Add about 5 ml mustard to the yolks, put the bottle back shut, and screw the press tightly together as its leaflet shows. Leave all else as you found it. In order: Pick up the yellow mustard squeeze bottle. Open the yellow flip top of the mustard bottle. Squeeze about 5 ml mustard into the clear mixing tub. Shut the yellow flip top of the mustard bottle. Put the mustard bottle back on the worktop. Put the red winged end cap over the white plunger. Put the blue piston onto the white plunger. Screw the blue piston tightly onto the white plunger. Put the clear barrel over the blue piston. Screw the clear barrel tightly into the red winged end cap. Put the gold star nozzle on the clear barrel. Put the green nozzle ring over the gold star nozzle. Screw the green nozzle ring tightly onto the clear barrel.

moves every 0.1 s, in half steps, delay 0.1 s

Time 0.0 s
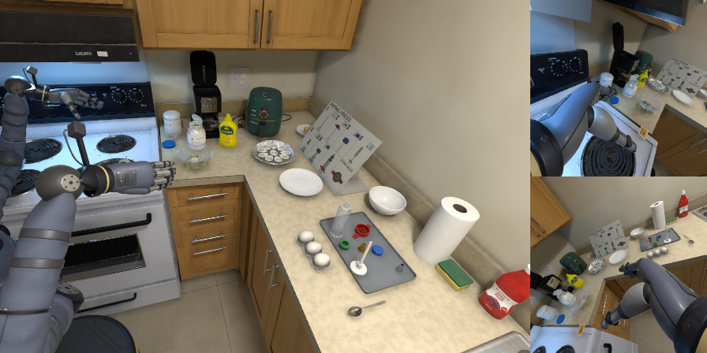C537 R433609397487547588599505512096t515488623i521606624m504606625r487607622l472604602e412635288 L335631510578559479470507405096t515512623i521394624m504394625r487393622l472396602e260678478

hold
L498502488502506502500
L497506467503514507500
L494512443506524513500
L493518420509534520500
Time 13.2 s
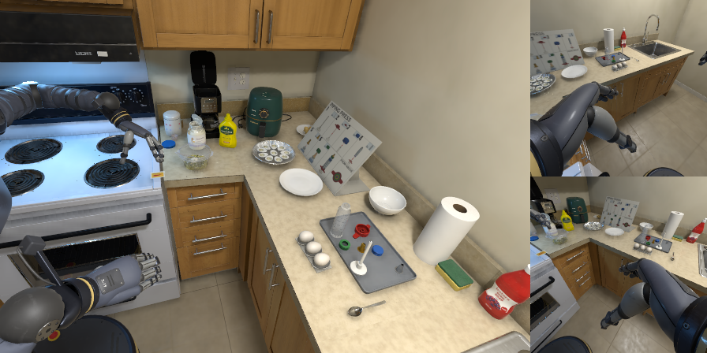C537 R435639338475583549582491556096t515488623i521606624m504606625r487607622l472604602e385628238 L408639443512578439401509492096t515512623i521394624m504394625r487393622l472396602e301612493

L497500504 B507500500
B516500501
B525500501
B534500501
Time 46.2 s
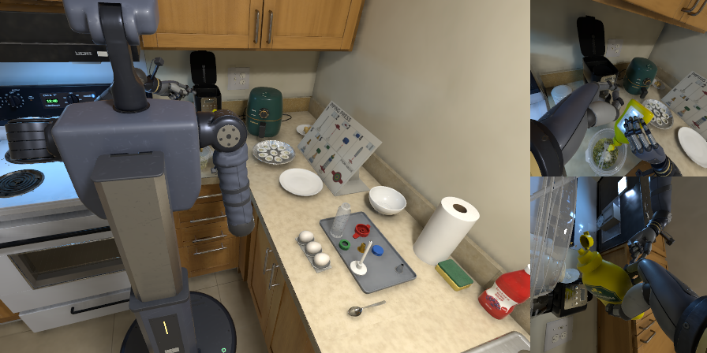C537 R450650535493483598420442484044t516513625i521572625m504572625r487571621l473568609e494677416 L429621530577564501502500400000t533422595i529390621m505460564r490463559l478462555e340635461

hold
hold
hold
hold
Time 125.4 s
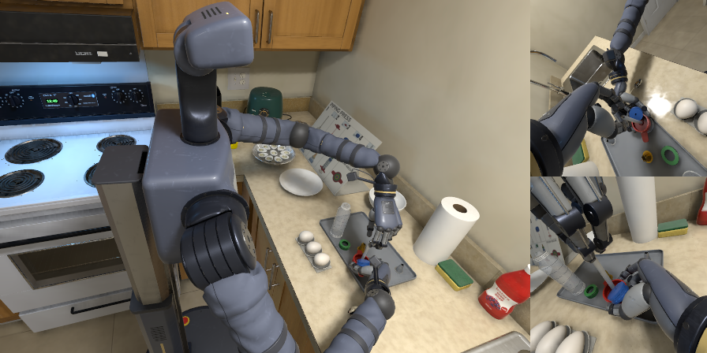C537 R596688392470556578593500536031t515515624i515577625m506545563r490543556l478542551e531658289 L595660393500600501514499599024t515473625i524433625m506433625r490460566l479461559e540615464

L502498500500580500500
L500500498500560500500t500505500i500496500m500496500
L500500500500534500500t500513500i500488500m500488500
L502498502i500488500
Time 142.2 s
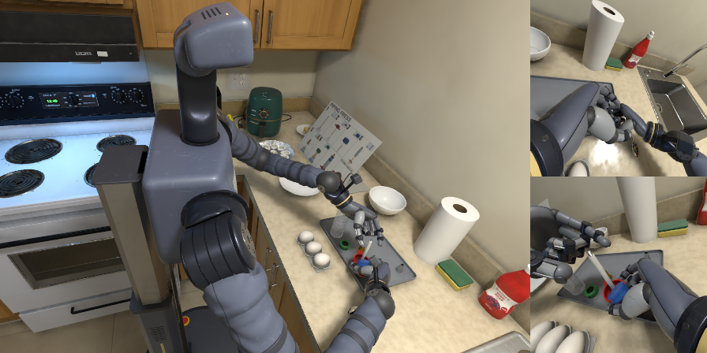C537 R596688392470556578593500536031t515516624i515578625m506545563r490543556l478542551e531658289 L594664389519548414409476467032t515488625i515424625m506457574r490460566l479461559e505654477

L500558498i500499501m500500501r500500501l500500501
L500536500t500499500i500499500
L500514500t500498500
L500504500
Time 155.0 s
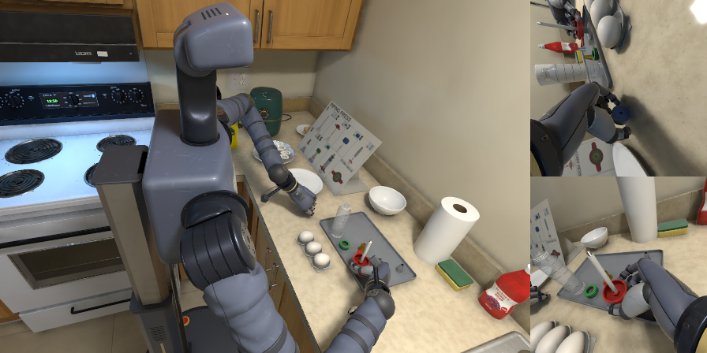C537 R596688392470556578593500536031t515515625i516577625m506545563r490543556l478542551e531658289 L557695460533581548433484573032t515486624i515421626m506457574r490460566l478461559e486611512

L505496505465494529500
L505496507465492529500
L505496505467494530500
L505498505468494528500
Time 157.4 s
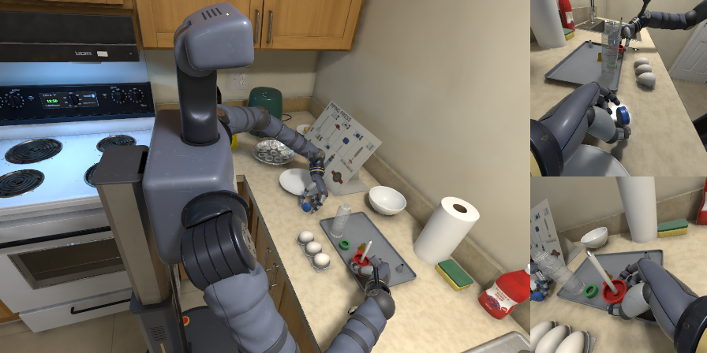C537 R596689392470556578593500536031t516515625i516577625m506545563r490543556l478542551e531658289 L559694462449571451431500573031t515485624i515421626m506457574r490460566l478461559e501623504

Lt500488500i500512500
Lt500496499i500504499
Lt501491498i501509498m500500498r500500498l501499498
Lt501485496i502515496m500500497r500500497
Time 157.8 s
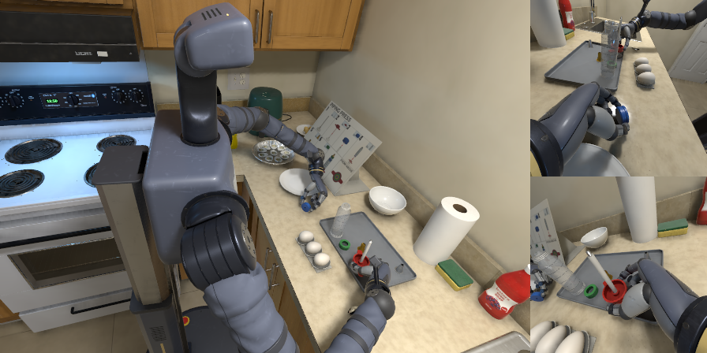C537 R596689392470556578593500536031t516515625i516577625m506545563r490543556l478542551e531658289 L559694462449571451431500573020t515478624i515429625m506457573r490460565l479461559e501623504

Lt501483496i502516496m500500497l501499497
Lt501483496i502516496m500500497r500500497
Lm500500497r500500497l500500498
Li502516496m500500497l500500498
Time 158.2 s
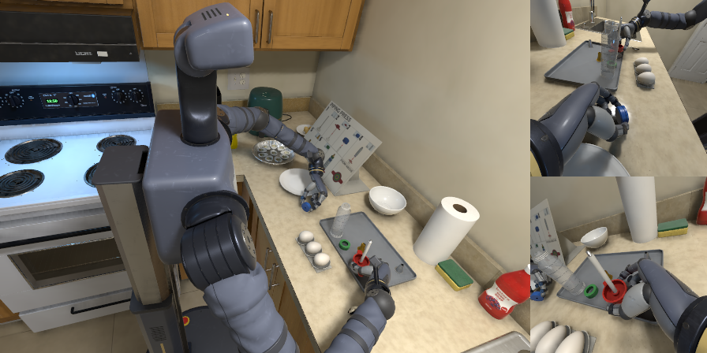C537 R596689392470556578593500536031t516515625i516577625m506545563r490543556l478542551e531658289 L559694462449571451431500573019t515477624i516429625m506457569r490460562l479460556e501623504

Lm500500497r500500497l500500498
hold
L500496498500498502500m500500497r500499497l500499498
L500492498
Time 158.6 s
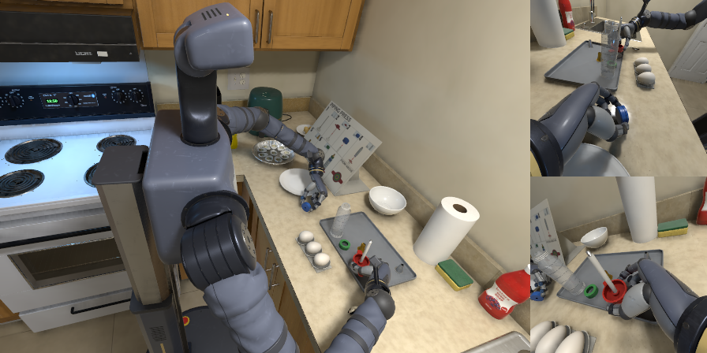C537 R596689392470556578593500536031t516515625i516577625m506545563r490543556l478542551e531659289 L559693462449571451431500572019t515477624i516429625m506457566r490460559l479460553e500622504

L500492498505500497500
L498494498510500489500m500499498r500499498l500499498
L496496497517500482500
L496496497524500477500
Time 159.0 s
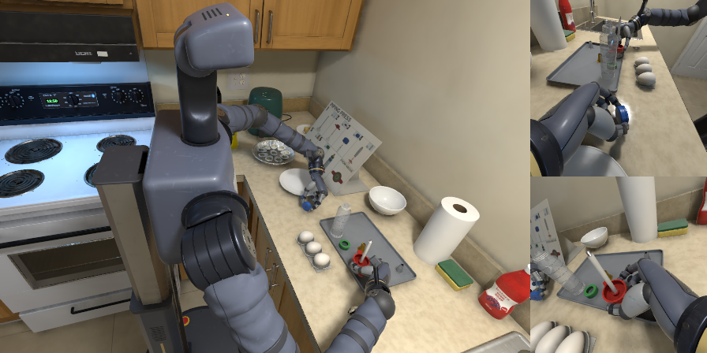C537 R596689392470556578593500536031t516515625i516577625m506545563r490543556l478542551e531658289 L559692461454578456431500572019t515477624i516429625m506456564r490459556l478459551e497619507

L496494497528500474500m500499499r500498499
L495494495529500470500
L495496495531500466500
L495498495531500466500
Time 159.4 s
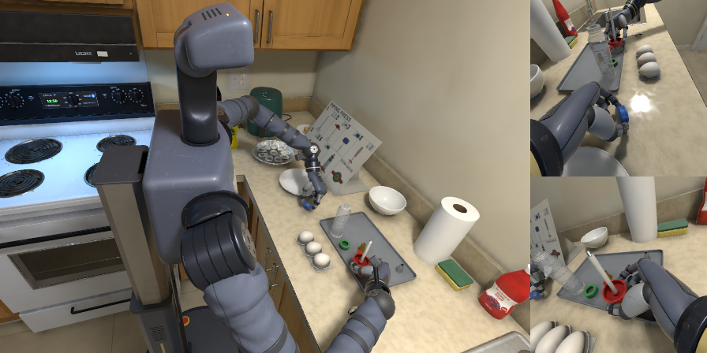C537 R596689392470556578593500536031t516515625i516577625m506545563r490543556l478542551e531659289 L558692461474593476431499572019t515477624i516429625m506455563r490457556l478458551e488613511

L493498495531500466500
L495500493531500468500e476470511
L495502493529500470500
L495502495528500472500
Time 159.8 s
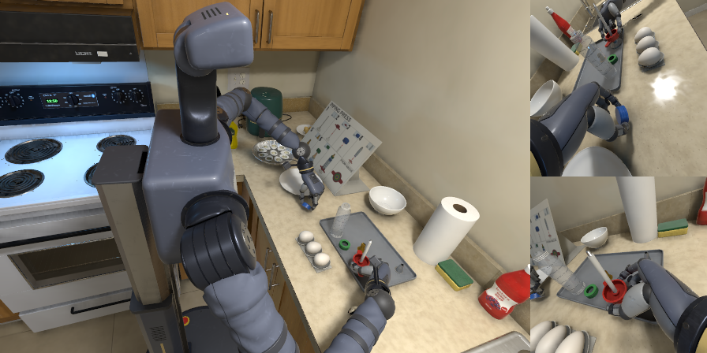C537 R596689392470556578593500536031t516515625i516577625m506545563r490543556l478542551e531658289 L558692461498600499430499572019t515477624i516429625m506455563r490457556l478458551e482607514

L495504495526502471500
L495506495526502471500e475518503
L495508495526500471500e470536500
L494506497529500470500e468544495
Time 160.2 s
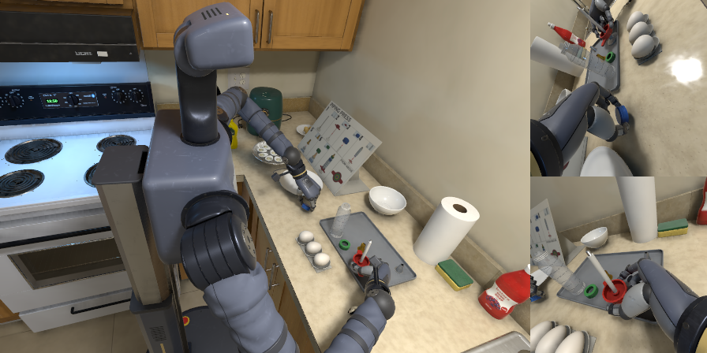C537 R596689392470556578593500536031t516515625i516577625m506545563r490543556l478542551e531659289 L557693460519597518431500572019t515477624i516429625m506455563r490457556l478458551e477611514

L496508497533500468500
L496508497531500468500
L499508496529500468500
L499510496526500471500
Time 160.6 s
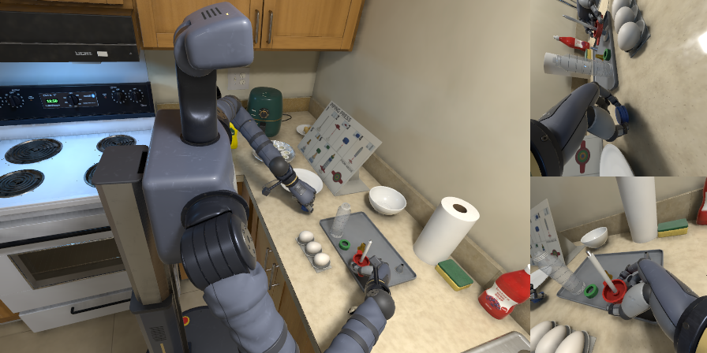C537 R596689392470556578593500536031t516515625i516577625m506545563r490543556l478542551e531658289 L557695460540583539431500572019t515477624i516429625m506455563r490457556l478458551e473619513

L499508496524500475500
L500504498517500482500
L500504500510500489500
L500504500
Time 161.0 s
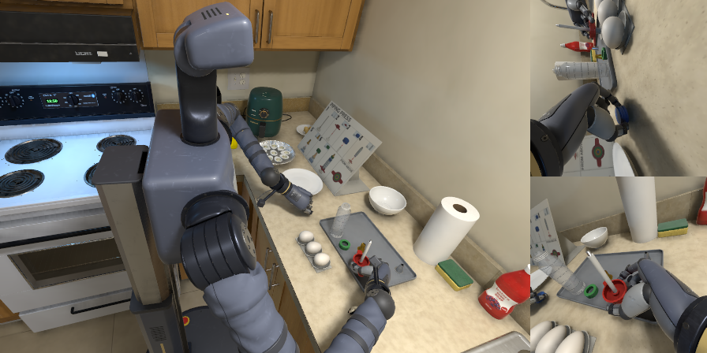C537 R596689392470556578593500536031t516515625i516577625m506545563r490543556l478542551e531658289 L557695460550572549430500572019t515477624i516429625m506455563r490457556l478458551e472625511

L500506500t502484496
L500506500502502500500
hold
L500500500500500500500
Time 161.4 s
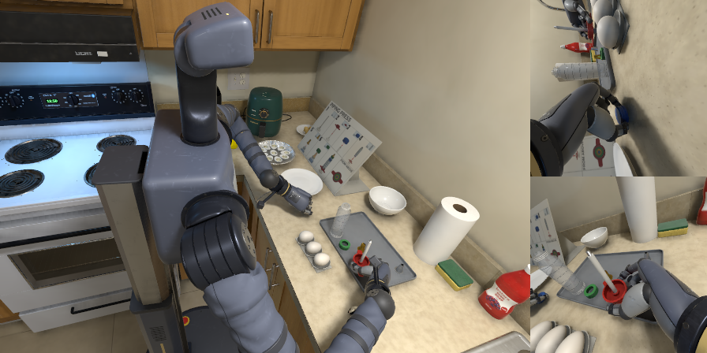C537 R596689392470556578593500536031t516515625i516577625m506545563r490543556l478542551e531658289 L557696460551571549431499572019t515477624i516429625m506455563r490457556l478458551e472625511

hold
Lt502485497i501515496
Lt501493499i501507499
Lt500501500i500499500
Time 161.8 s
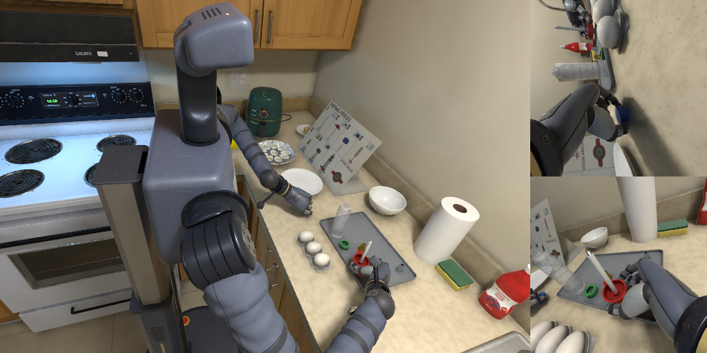C537 R596689392470556578593500536031t516515625i516577625m506545563r490543556l478542551e531658289 L557696460551571549431500572020t516477624i515429625m506455563r490457556l478458551e472625511

Lt500502500i501498500
Rt501521496 Lt499503500i500497500
Lt500504500i500497500
Lt500507500i500493500m500501504r500501502l500501501
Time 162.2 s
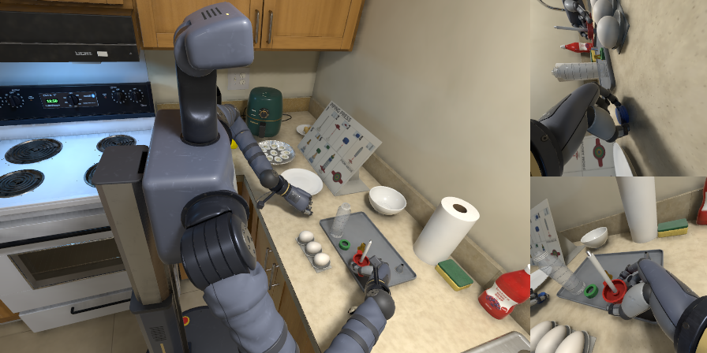C537 R596689392470556578593500536031t516515625i516577625m506545563r490543556l478542551e531658289 L557696460551571549431500572025t516480624i516426625m506455563r490457556l478458551e472625511

Lt500506500m500501506r500502506l501502505
Li499496500r500502504l500501504
Li499498500m500500506r500503505l500501503
Lm500500506r500502504l500500502
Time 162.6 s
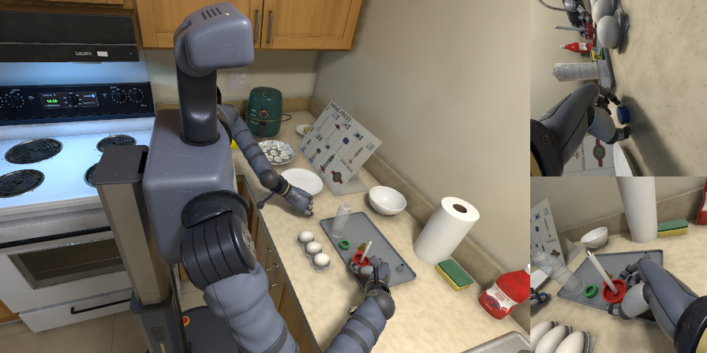C537 R596689392470556578593500536031t516515625i516577625m506545563r490543556l478542551e531658289 L557696460551571549431500572033t515486624i515420625m506456570r490460561l478460555e472625511

L500492500
L500482500500500502500
L502474502490500511500r500500502l500500502
L504470503481500521500
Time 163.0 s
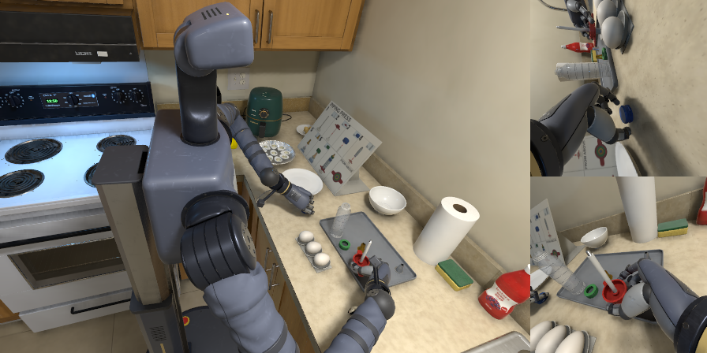C537 R596689392470556578593500536031t516515625i516577625m506545563r490543556l478542551e531658289 L557693460548574547431499572033t515486624i515420625m506456574r490461564l478460557e472623512

L505468505474500529500r500499501
L505470505469500530500r500499501l501501502
L505472505469500532500
L505474505469498532500
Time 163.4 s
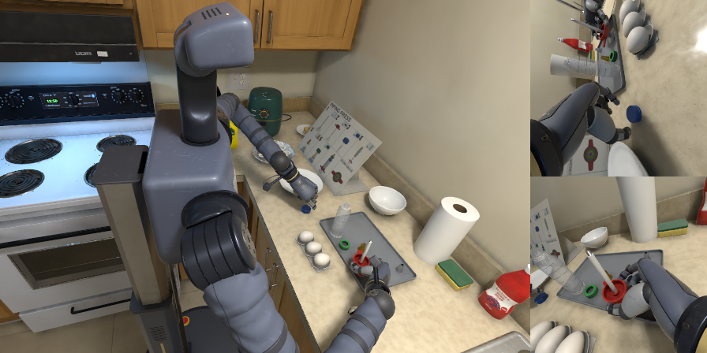C537 R596689392470556578593500536031t516515625i516577625m506545563r490543556l478542551e531658289 L557687460530591530431499572033t515486624i515420625m506456574r491460566l479461559e473613514

L506478503474498529500
L504482503479500521500
L502490500486500512500
hold
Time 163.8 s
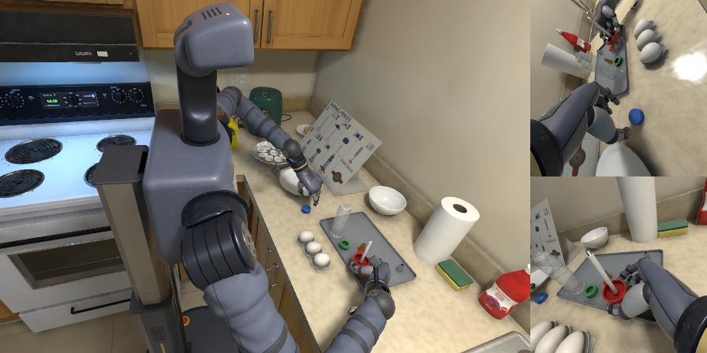C537 R596689392470556578593500536031t516515625i516577625m506545563r490543556l478542551e531658289 L558683461515598515431500572033t515486624i515420625m506456574r491460566l479461559e474609515

L500500500
hold
hold
hold
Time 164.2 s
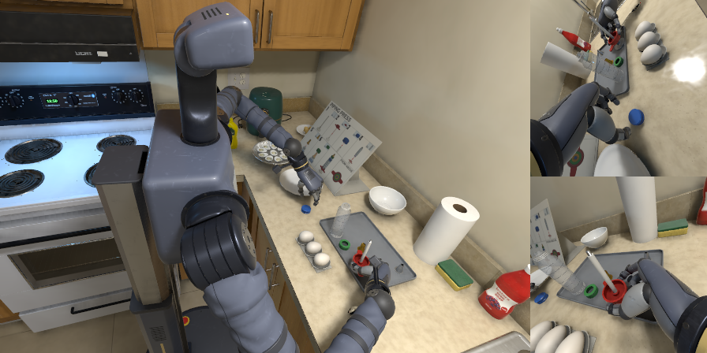C537 R596689392470556578593500536031t516515625i516577625m506545563r490543556l478542551e531658289 L558683460515598514431500572033t515486624i515420625m506456574r491460566l479461559e474609515

hold
hold
hold
hold
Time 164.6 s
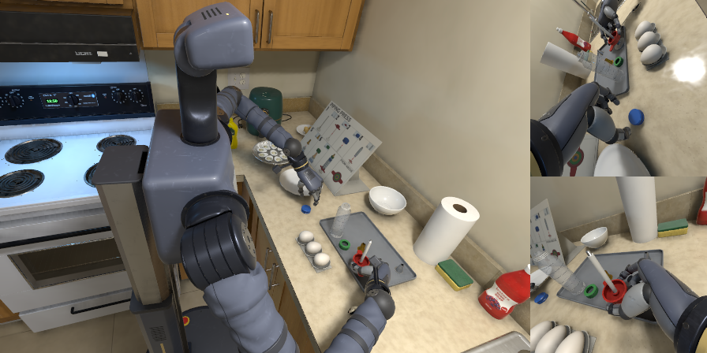C537 R596689392470556578593500536031t516515625i516577625m506545563r490543556l478542551e531658289 L558683460515598514431500572033t515486624i515420625m506456574r491460566l479461559e474609515

hold
hold
hold
hold
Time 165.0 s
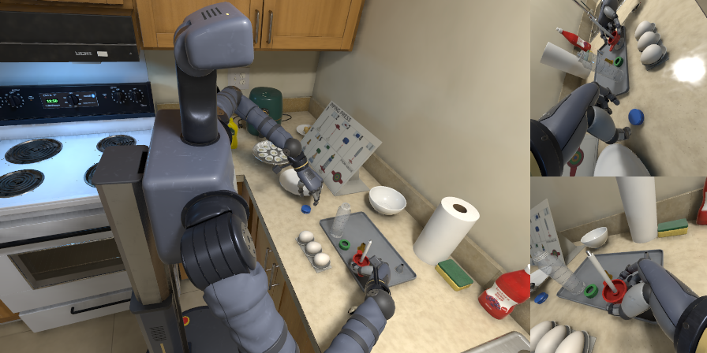C537 R596689392470556578593500536031t516515625i516577625m506545563r490543556l478542551e531658289 L558683460515598514431500572033t515486624i515420625m506456574r491460566l479461559e474609515

hold
hold
hold
hold
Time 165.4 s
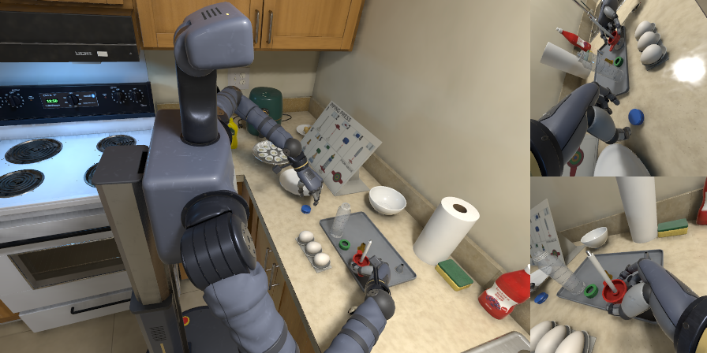C537 R596689392470556578593500536031t516515625i516577625m506545563r490543556l478542551e531658289 L558683460515598514431500572033t515486624i515420625m506456574r491460566l479461559e474609515

hold
hold
hold
hold
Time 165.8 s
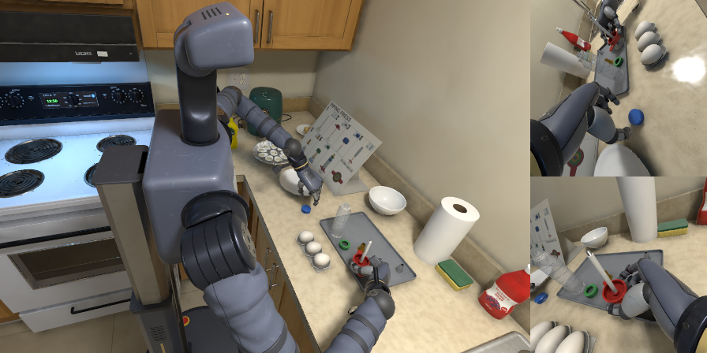C537 R596689392470556578593500536031t516515625i516577625m506545563r490543556l478542551e531658289 L558683460515598514431500572033t515486624i515420625m506456574r491460566l479461559e474609515

hold
hold
hold
hold
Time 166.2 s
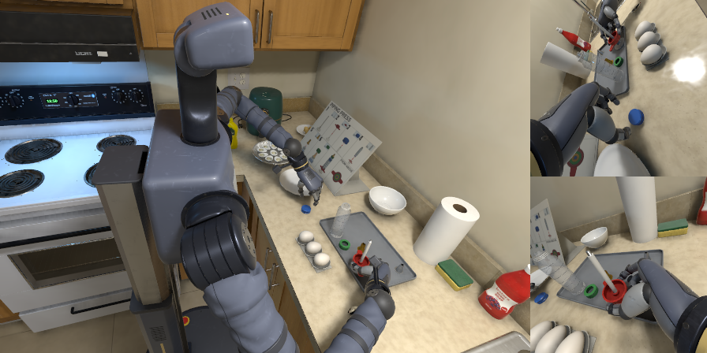C537 R596689392470556578593500536031t516515625i516577625m506545563r490543556l478542551e531658289 L558683460515598514431500572033t515486624i515420625m506456574r491460566l479461559e474609515

hold
hold
hold
hold
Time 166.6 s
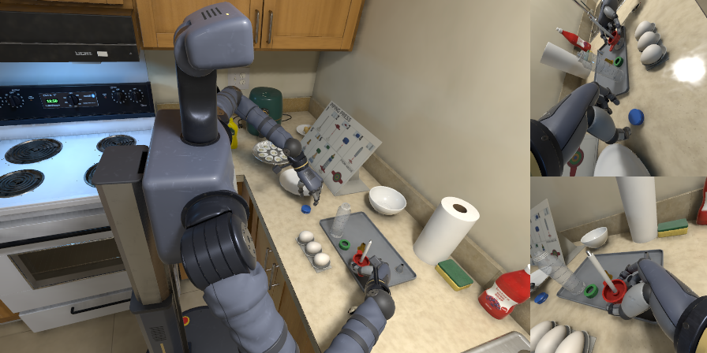C537 R596689392470556578593500536031t516515625i516577625m506545563r490543556l478542551e531658289 L558683460515598514431500572033t515486624i515420625m506456574r491460566l479461559e474609515

hold
hold
hold
hold
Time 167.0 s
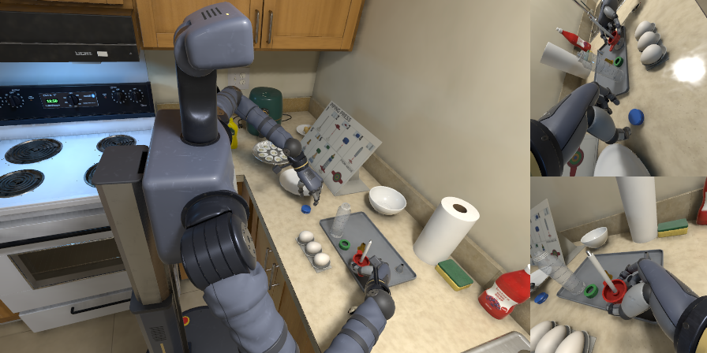C537 R596689392470556578593500536031t516515625i516577625m506545563r490543556l478542551e531658289 L558683460515598514431500572033t515486624i515420625m506456574r491460566l479461559e474609515

hold
hold
hold
Lt499504501i501495501m499500507
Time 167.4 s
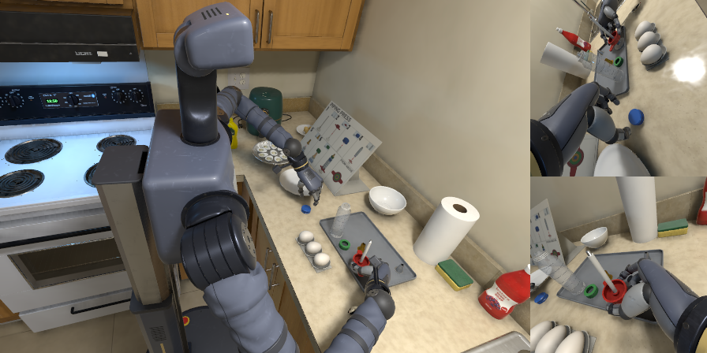C537 R596689392470556578593500536031t516515625i516577625m506545563r490543556l478542551e531658289 L558683460515598514431500572033t515486624i515420625m506456574r491460566l479461559e474609515

Lt499513502i504486502m499494527
Lt500520500i505479500m499467546
Lt500521498i505484499m501444543
Li503490497m502449525
